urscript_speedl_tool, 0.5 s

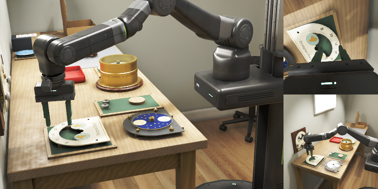R -268 499 1144, 1 100 0, -100 1 -8, 52. Base. Camera 564, -1 35 94, 100 4 0

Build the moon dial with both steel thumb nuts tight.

speedl(in_tool([0.005, 0.029, 0.008, 0.00, 0.00, -0.31]), a=5)
rq_move(134)
set_base([0.000, 0.000, 0.000])
